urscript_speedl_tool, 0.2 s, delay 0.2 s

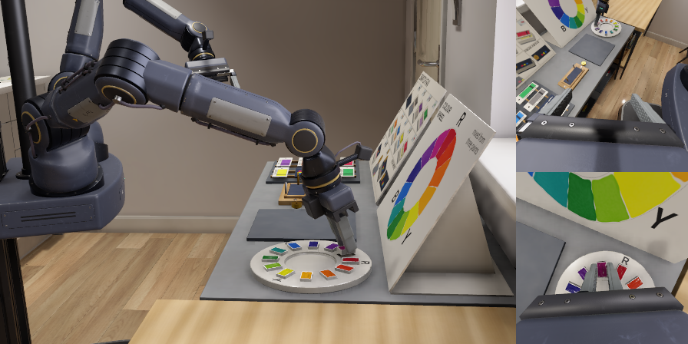R 144 415 1076, 32 94 12, 34 0 -94, 18. L -117 220 1618, 27 68 -69, -95 5 -32, 110. Camera 453, -1 25 97, 100 4 0

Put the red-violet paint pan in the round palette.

speedl(in_tool([-0.010, -0.001, 0.024, 0.01, 0.00, -0.02]), a=5) # right
rq_move(255) # right
speedl(in_tool([0.000, 0.000, 0.000, 0.00, 0.00, 0.00]), a=5) # left
rq_move(0) # left
